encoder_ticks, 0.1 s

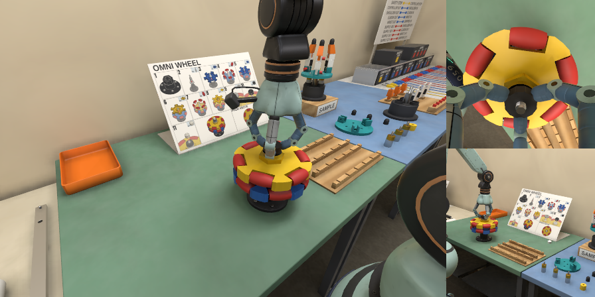R joints 22 -8 138 6 41 37, 246 -100 137, 0 1 -100, 44 -90 -1, 31, tips 0 -24 132, 21 11 132, -20 11 132. Torso joints 211. Base. Camera 41 247 376, 61 -60 -51, -71 -71 -2
2297,1956,3621,2121,2510,2472,31,0,-24,132,21,11,132,-20,11,132,211,0,0,2048

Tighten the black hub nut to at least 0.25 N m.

2294,1958,3617,2115,2516,2806,16,0,-10,124,3,1,119,-4,2,120,211,0,0,2048
